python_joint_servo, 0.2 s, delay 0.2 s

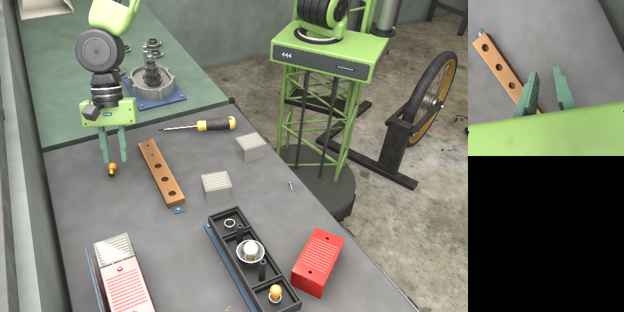R joints 16 44 101 44 26 -90, 921 -175 974, 33 23 -92, 57 -82 0, 27. Torso joints 706. Base. Camera 1406 381 1566, -68 -36 -64, -47 88 0
arm.servo_j([0.286, 0.773, 1.764, 0.776, 0.458, -1.566])
arm.gripper.move(0.027)
torso.move(0.706)
base.move(0.000, 0.000, 0.000)

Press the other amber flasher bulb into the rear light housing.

arm.servo_j([0.331, 0.794, 1.779, 0.885, 0.464, -1.747])
